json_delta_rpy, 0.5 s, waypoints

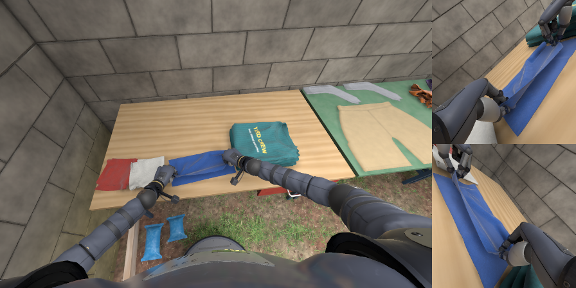R 538 -95 829, 28 12 -95, 72 63 29, 0, tips 11 40 124, 17 50 125, 6 45 63, -10 43 56, -22 42 51. L 485 170 832, 36 -11 -93, -88 29 -38, 0, tips 15 -42 124, 24 -47 124, 6 -48 125, -10 -43 56, -22 -42 51. Base. Head -5 55. Camera 122 -7 1596, 57 -5 -82, -9 -100 0

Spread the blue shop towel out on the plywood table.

{"right": {"position": {"x": -2.3, "y": -0.7, "z": -0.9}, "rotation": {"roll": -0.9, "pitch": 1.2, "yaw": 0.5}, "thumb": {"thumb_x": 8.7, "thumb_y": 33.8, "thumb_z": -16.7}, "index": {"index_x": 6.7, "index_y": -32.6, "index_z": -18.5}, "middle": {"middle_x": 0.0, "middle_y": -0.8, "middle_z": 0.6}, "ring": {"ring_x": -0.1, "ring_y": 0.2, "ring_z": -0.2}, "little": {"little_x": 0.7, "little_y": -0.8, "little_z": 0.1}}, "left": {"position": {"x": -2.3, "y": -0.8, "z": -1.5}, "rotation": {"roll": 0.7, "pitch": 2.0, "yaw": -0.5}, "thumb": {"thumb_x": 4.5, "thumb_y": -31.9, "thumb_z": -16.6}, "index": {"index_x": -6.2, "index_y": 14.3, "index_z": -6.6}, "middle": {"middle_x": -1.6, "middle_y": 15.9, "middle_z": -9.2}, "ring": {"ring_x": -0.2, "ring_y": -0.3, "ring_z": -0.2}, "little": {"little_x": 0.4, "little_y": 0.2, "little_z": 0.2}}, "head": {"pan": 0.1, "tilt": 0.0}}
